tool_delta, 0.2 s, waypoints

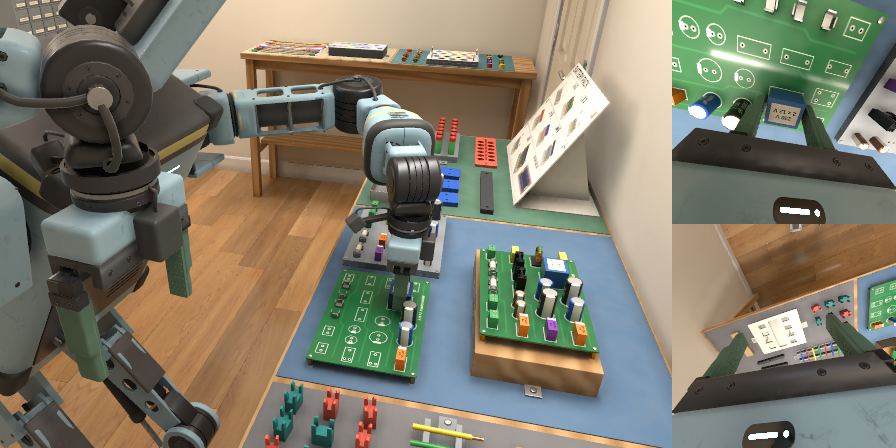R -166 305 385, 0 100 0, 33 0 94, 110. L 121 535 760, -1 100 0, 22 0 98, 51. Base. Camera 1423, 1 47 88, 100 -2 0

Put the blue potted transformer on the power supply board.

R500500500 L500499499500500501497 B500500500
